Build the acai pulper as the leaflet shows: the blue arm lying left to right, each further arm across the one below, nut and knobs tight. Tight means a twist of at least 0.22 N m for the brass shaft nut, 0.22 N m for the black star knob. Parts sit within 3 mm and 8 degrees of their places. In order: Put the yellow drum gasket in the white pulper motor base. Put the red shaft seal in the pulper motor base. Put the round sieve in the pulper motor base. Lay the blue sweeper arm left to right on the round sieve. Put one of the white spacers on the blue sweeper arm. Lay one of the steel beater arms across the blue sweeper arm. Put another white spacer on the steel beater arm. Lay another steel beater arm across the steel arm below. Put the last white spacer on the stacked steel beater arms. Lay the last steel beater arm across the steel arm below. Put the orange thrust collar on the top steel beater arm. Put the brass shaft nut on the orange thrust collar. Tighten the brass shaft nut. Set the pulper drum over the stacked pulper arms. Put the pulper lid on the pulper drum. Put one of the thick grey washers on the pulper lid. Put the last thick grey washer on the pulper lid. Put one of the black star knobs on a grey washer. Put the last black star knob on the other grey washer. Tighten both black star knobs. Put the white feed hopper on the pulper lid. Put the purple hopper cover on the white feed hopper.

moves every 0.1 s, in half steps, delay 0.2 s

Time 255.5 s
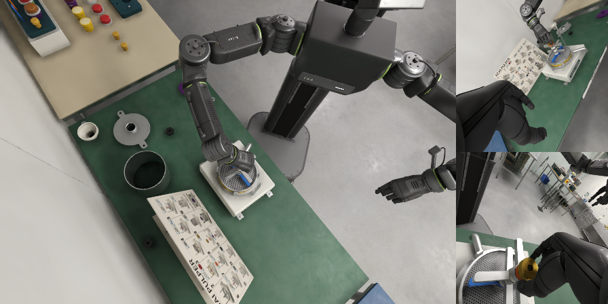C568 R526715326500600499599501514023t512514604i513564605m506536562r492534555l482533550e485657390 L632685298500600500597500523022t512485604i512437605m505464562r492466555l482467550e712662344

R498498504500496500500
hold
hold
R502500502500504502500t500505500i500496500
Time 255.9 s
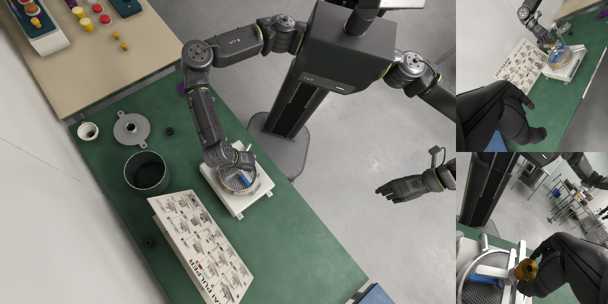C568 R526715326500600499598500521023t512514604i512564605m506536562r492534555l482533550e485658389 L632684298500600500597500523022t512485604i512437605m505464562r492466555l482467550e713662344

R502500502500510500500e500494500
R500500502500520500500t500505500i500496500
R500498504500532500500t500499500i500496500
R500498504500556500500i500496501
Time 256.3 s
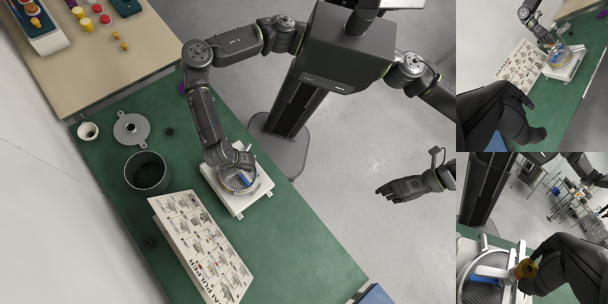C568 R526715326500600500599500516020t512516605i513561605m506536562r492534555l482533550e485657390 L632685298500600500597500523022t512485604i512437605m505464562r492466555l482467550e712662344

R500498504500586500500t501502499i500501500
R500498504498610500500t502511498i501495499r500500499l500500499e473486575
R498500502498622500500t502517497i502488497m500500497r500500498l501500498
R500498502496624498500t502519496i502482495e485470562
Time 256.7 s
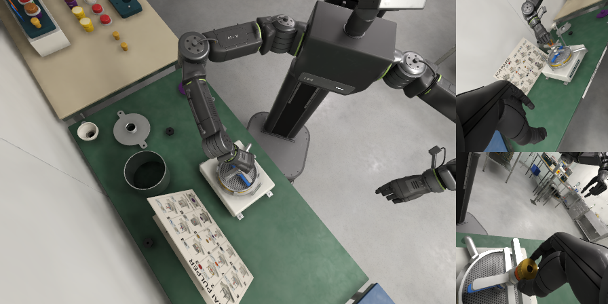C568 R526715326499600500598501481020t512516604i513560606m506536562r492534555l482533550e483656395 L632684298500600500597500523022t512485604i512437605m505464562r492466555l482467550e712662344

R502498502496622498500t502517496r500500498l501500498
R504498504498618498500t502517496i502481494m500500497r500500498l501500498e493494533
R504498504498620498500r500500498
R502498502496624498500t504517496m500500497r500500498l500500498
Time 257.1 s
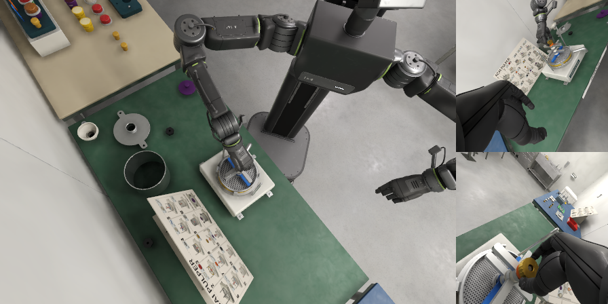C568 R526715327498600501554502416016t511519604i512560605m506536559r492534553l483533548e479651408 L633684298500600500597500523022t512485604i512437605m505464562r492466555l482467550e712662344

R500496500494628501500i503483495m500500497r500500498l500500498
R502496500494630501500
R502496500496630500500i503482495m500500498r500500498l500500498e534476407
R502496500496610502500e544454404
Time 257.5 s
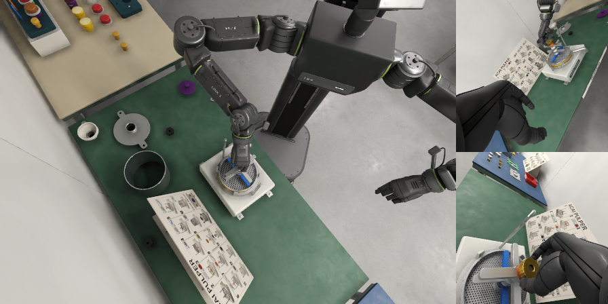C568 R526715327500600501483501401016t511520604i513560605m506537555r492533550l483533546e480653404 L632684298500600500597500523022t512485604i512437605m505464562r492466555l482467550e712662344

R502496500496570504500
Rt505516496i501481495m500501499r500501499l500501499
hold
hold
